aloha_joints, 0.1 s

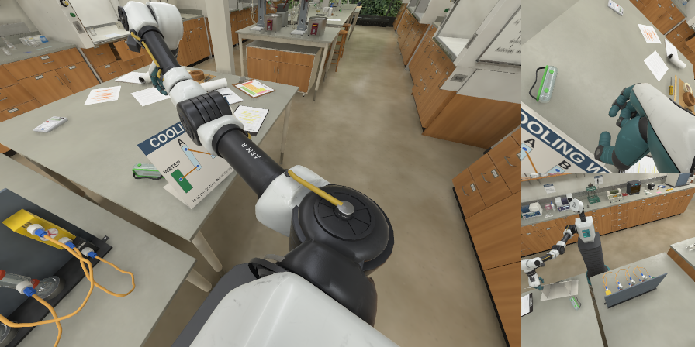R joints 85 17 37 12 -95 -19, 656 -395 488, -13 -2 -99, 98 11 -13, 14, tips 17 27 107, 17 68 108, 6 44 74, -10 40 66, -21 39 60. Torso joints 437. Base. Head -55 49. Camera 38 -66 778, 37 -54 -75, -82 -57 0
[1.479, 0.302, 0.654, 0.218, -1.653, -0.336, 0.15, 0.017, 0.027, 0.107, 0.017, 0.068, 0.108, 0.006, 0.044, 0.074, -0.010, 0.040, 0.066, -0.021, 0.039, 0.060, 0.437, 0.000, 0.000, 0.000, -0.968, 0.849]

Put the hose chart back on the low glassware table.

[1.482, 0.307, 0.646, 0.220, -1.648, -0.340, 0.15, 0.017, 0.027, 0.106, 0.017, 0.068, 0.108, 0.006, 0.044, 0.074, -0.010, 0.040, 0.066, -0.021, 0.039, 0.060, 0.437, 0.000, 0.000, 0.000, -0.966, 0.849]
